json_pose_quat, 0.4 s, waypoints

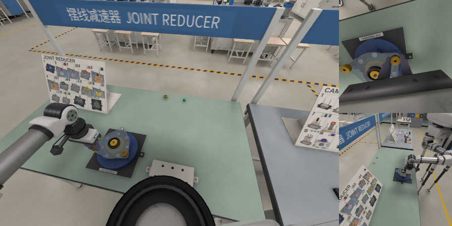R 558 277 885, 1 0 -100, 32 95 0, 25. Base. Head -9 49. Camera 248 -12 1411, 65 -10 -75, -15 -99 0
{"arm": {"position": [0.558, 0.277, 0.885], "rotation": [0.003, 0.164, 0.986, 0.000], "gripper": 0.025}, "base": [0.000, 0.000, 0.000], "head": [-0.149, 0.849]}

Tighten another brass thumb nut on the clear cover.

{"arm": {"position": [0.556, 0.277, 0.885], "rotation": [0.003, 0.585, 0.811, -0.002], "gripper": 0.000}, "base": [0.000, 0.001, 0.000]}
